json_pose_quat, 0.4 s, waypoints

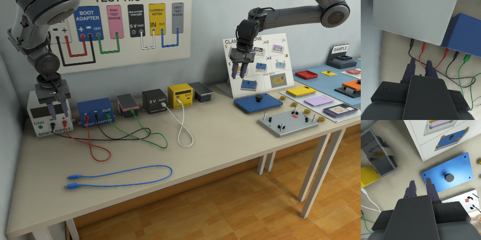R 173 -256 148, 13 -11 -99, -65 -76 -1, 29. L 502 428 115, 19 -8 -98, -36 -93 1, 29. Base. Camera -297 722 543, 54 -66 -52, -77 -64 1
{"right": {"position": [0.173, -0.256, 0.148], "rotation": [0.026, 0.935, -0.345, 0.081], "gripper": 0.029}, "left": {"position": [0.502, 0.428, 0.115], "rotation": [0.022, 0.978, -0.179, 0.101], "gripper": 0.029}, "base": [0.000, 0.000, 0.000]}

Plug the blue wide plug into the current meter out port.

{"right": {"position": [0.172, -0.256, 0.148], "rotation": [0.027, 0.935, -0.345, 0.081]}, "left": {"position": [0.414, 0.477, 0.111], "rotation": [0.028, 0.995, 0.065, 0.073]}}
